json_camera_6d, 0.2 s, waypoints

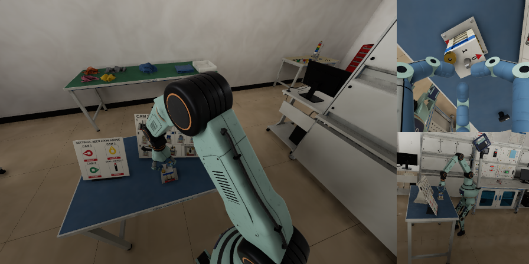R -182 179 719, 0 73 68, 66 -51 55, 24, tips 0 -20 132, 17 10 133, -17 10 133. Base. Camera 748, 0 -74 -68
{"arm": {"position": [-0.182, 0.179, 0.719], "rotation": [-0.753, -0.451, 0.480, 0.659, -0.513, 0.550], "gripper": 0.024, "thumb": [0.000, -0.020, 0.132], "index": [0.017, 0.010, 0.133], "middle": [-0.017, 0.010, 0.133]}, "base": [0.000, 0.000, 0.000]}

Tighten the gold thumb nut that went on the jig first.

{"arm": {"position": [-0.192, 0.197, 0.715], "rotation": [-0.993, -0.079, 0.084, 0.116, -0.674, 0.730], "gripper": 0.024, "thumb": [0.000, -0.020, 0.132], "index": [0.017, 0.010, 0.133], "middle": [-0.016, 0.011, 0.133]}, "base": [0.000, 0.000, 0.000]}
